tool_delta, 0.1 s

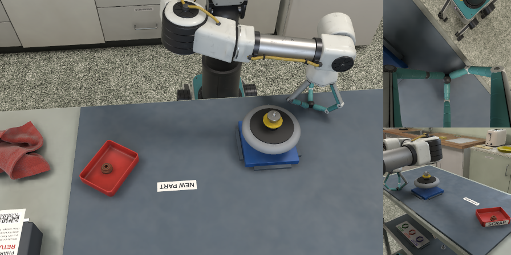R 328 933 734, 0 100 0, 92 0 39, 13, tips 0 -13 167, 11 6 167, -12 6 167. Camera 928, -1 81 59, 100 2 0

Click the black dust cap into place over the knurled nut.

R500500469500500500487t500504498i495497497m506497497
